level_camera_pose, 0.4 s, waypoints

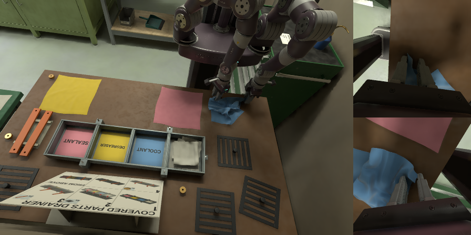R 293 786 648, 1 100 0, -42 1 91, 27. L 474 785 635, 0 100 0, -8 0 -100, 26. Base. Camera 812, 7 85 53, 100 -8 0
R573696412501600500458501591027 L618696409500600500492500400026 B500500500

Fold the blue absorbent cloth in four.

R573688411501600500467500595033 L618688408500600500492500400033
